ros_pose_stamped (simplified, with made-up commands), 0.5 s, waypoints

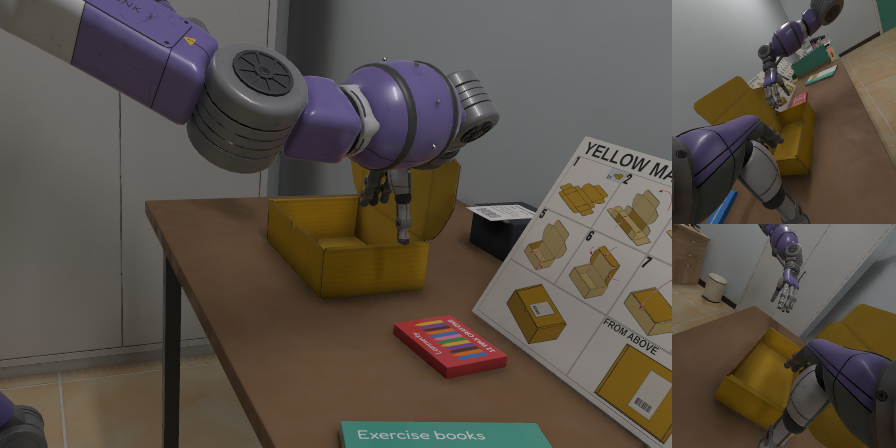R 579 -120 884, 0 16 -99, 0 99 16, 96, tips 15 -12 123, 21 104 125, 4 107 125, -13 106 122. L 457 202 903, 10 -17 -98, -48 85 -20, 96, tips 15 12 123, 21 -106 124, 4 -106 125, -13 -107 122. Base. Camera 127 -961 1172, 39 87 -31, 92 -38 8
right_pose: {position: {x: 0.5790, y: -0.1197, z: 0.8841}, orientation: {x: 0.000, y: 0.997, z: 0.080, w: 0.000}}
right_gripper: {position: 0.0960}
right_thumb: {thumb_x: 0.0148, thumb_y: -0.0120, thumb_z: 0.1228}
right_index: {index_x: 0.0208, index_y: 0.1040, index_z: 0.1248}
right_middle: {middle_x: 0.0040, middle_y: 0.1068, middle_z: 0.1247}
right_ring: {ring_x: -0.0126, ring_y: 0.1064, ring_z: 0.1219}
left_pose: {position: {x: 0.4574, y: 0.2022, z: 0.9034}, orientation: {x: -0.255, y: 0.962, z: -0.098, w: 0.027}}
left_gripper: {position: 0.0960}
left_thumb: {thumb_x: 0.0147, thumb_y: 0.0122, thumb_z: 0.1228}
left_index: {index_x: 0.0211, index_y: -0.1055, index_z: 0.1243}
left_middle: {middle_x: 0.0042, middle_y: -0.1062, middle_z: 0.1250}
left_ring: {ring_x: -0.0128, ring_y: -0.1069, ring_z: 0.1215}
base: {forward: 0.0000, left: 0.0000, turn_left: 0.000}

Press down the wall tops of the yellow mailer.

right_pose: {position: {x: 0.5794, y: -0.1179, z: 0.8837}, orientation: {x: 0.000, y: 0.996, z: 0.088, w: 0.000}}
right_gripper: {position: 0.0950}
right_thumb: {thumb_x: 0.0437, thumb_y: 0.0069, thumb_z: 0.1258}
right_index: {index_x: 0.0219, index_y: 0.1128, index_z: 0.1211}
right_middle: {middle_x: 0.0040, middle_y: 0.1128, middle_z: 0.1247}
right_ring: {ring_x: -0.0126, ring_y: 0.1094, ring_z: 0.1209}
left_pose: {position: {x: 0.4573, y: 0.2021, z: 0.9031}, orientation: {x: -0.255, y: 0.962, z: -0.098, w: 0.027}}
left_gripper: {position: 0.0958}
left_thumb: {thumb_x: 0.0147, thumb_y: 0.0123, thumb_z: 0.1228}
left_index: {index_x: 0.0210, index_y: -0.1052, index_z: 0.1239}
left_middle: {middle_x: 0.0042, middle_y: -0.1066, middle_z: 0.1250}
left_ring: {ring_x: -0.0127, ring_y: -0.1071, ring_z: 0.1217}
base: {forward: 0.0001, left: 0.0000, turn_left: 0.000}
